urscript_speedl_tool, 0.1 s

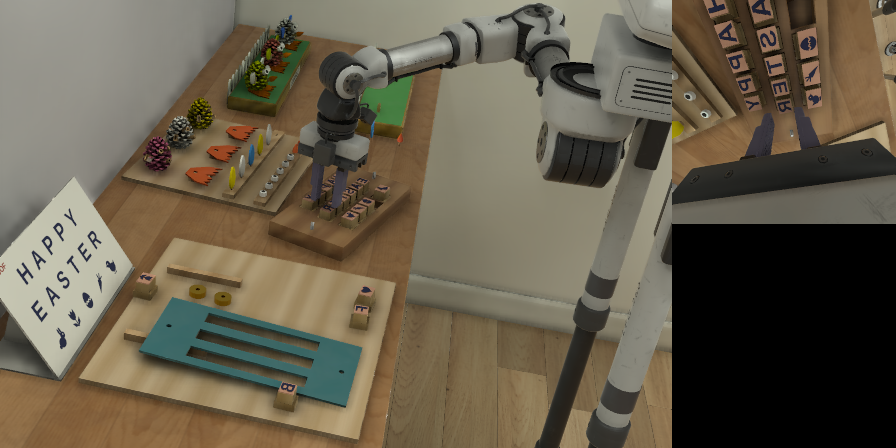R 85 789 1541, 0 100 0, 89 0 -45, 30. Base. Camera 1661, 6 48 88, 99 -13 0

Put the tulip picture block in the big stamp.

speedl(in_tool([-0.234, -0.074, -0.016, 0.01, 0.00, -0.15]), a=5)
rq_move(186)
set_base([0.000, 0.000, 0.00])
